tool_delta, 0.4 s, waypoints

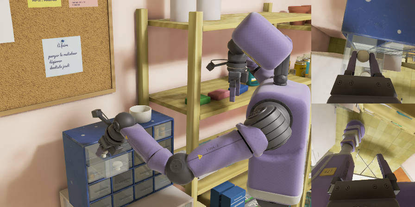R 280 358 1179, 0 100 0, 41 0 91, 68. L -174 500 1022, -44 76 48, 74 1 67, 30. Camera 779, 0 31 95, 100 1 0

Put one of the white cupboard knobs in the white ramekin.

R499499500 L541547462498503502490
